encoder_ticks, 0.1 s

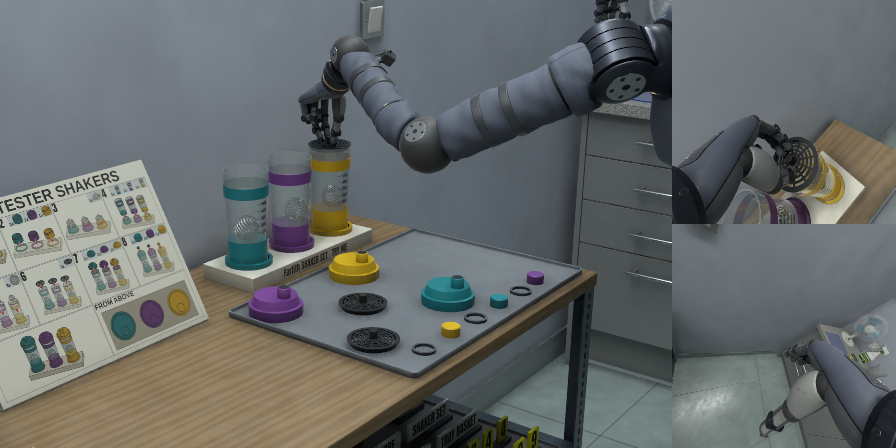R joints 100 19 -71 88 -116 98 -116, 589 -31 449, 0 0 -100, 100 0 0, 96, tips 15 -12 123, 21 106 124, 4 106 125, -13 107 122, -28 104 102. L joints 38 51 -5 74 42 -71 11, 622 561 232, 11 -3 -99, -94 -34 -9, 23, tips 15 -27 124, 24 -66 125, 6 -65 125, -10 -41 62, -22 -40 56. Torso joints 780. Base. Camera -1439 1007 738, 93 -21 -31, -22 -98 0
3190,2262,1238,3053,733,3163,723,96,15,-12,123,21,106,124,4,106,125,-13,107,122,-28,104,102,2480,2624,1990,2884,2530,1239,2171,23,15,-27,124,24,-66,125,6,-65,125,-10,-41,62,-22,-40,56,780,0,0,2048

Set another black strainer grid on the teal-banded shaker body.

3190,2263,1238,3053,732,3163,722,96,15,-12,123,21,106,124,4,106,125,-13,107,122,-28,104,102,2505,2623,1973,2873,2521,1217,2167,23,15,-28,124,24,-66,125,6,-66,125,-10,-41,63,-22,-40,58,780,0,0,2048
